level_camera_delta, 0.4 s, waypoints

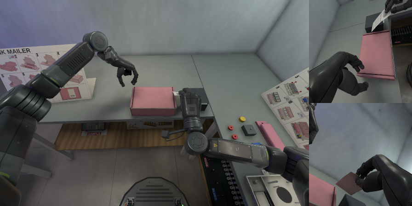R 122 435 384, -1 47 88, 0 -88 47, 0, tips 16 41 124, 23 53 125, 6 51 125, -10 43 56, -22 42 51. L -130 447 474, -3 97 -22, -86 -14 -50, 36, tips 15 -21 125, 24 -72 125, 6 -72 125, -10 -40 66, -21 -39 60. Base. Head 0 50. Camera 1383, 0 79 62, 100 0 0

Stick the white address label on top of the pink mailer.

R394499537500499500500t501513495i498493497m499493496r500501500l501499501 L500499499500500500499t500500500i500500500m500500500r501500500l500499500 B500500500 E499500
